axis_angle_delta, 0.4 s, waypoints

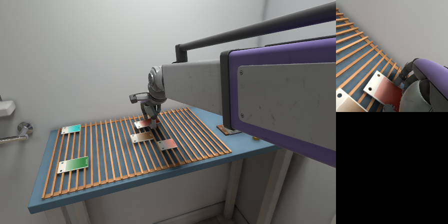R 830 64 20, 0 0 -100, 100 7 0, 19, tips 17 21 106, 17 75 105, 7 35 82, -8 31 74, -18 32 67. Base. Camera 192 208 396, 84 -29 -45, -33 -94 -1

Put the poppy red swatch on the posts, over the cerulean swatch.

position: -2.6 -6.9 5.0; rotation: -0.14 0.01 -0.99 0.7; gripper: 1.6; thumb: 0.0 0.2 0.0; index: 0.0 -0.2 0.0; middle: 0.0 0.0 0.0; ring: 0.0 0.0 0.0; little: 0.1 0.0 0.0
base: 0.0 0.0 0.0
